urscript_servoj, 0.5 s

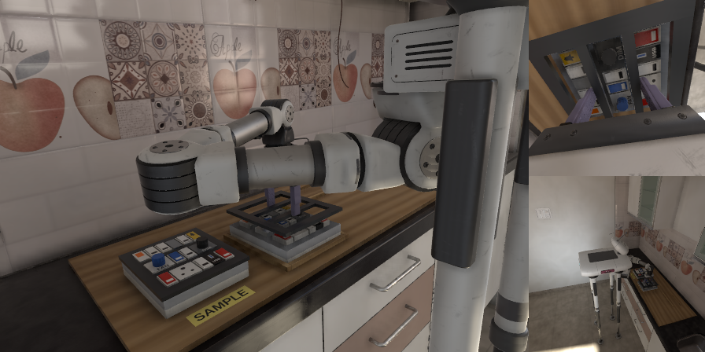R joints -62 89 81 136 84 97 18, 571 -34 919, -1 0 -100, -100 3 1, 76. Torso joints 617. Base. Camera 7 514 1219, 72 -64 -27, -67 -74 -7
servoj([-1.0743, 1.5561, 1.4203, 2.3655, 1.4645, 1.6886, 0.3056])
rq_move(78)
set_torso([0.617])
set_base([0.000, 0.000, 0.0000])

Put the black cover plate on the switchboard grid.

servoj([-1.1205, 1.5068, 1.4576, 2.3743, 1.5056, 1.6456, 0.3416])
rq_move(107)
set_base([0.000, 0.000, 0.0001])
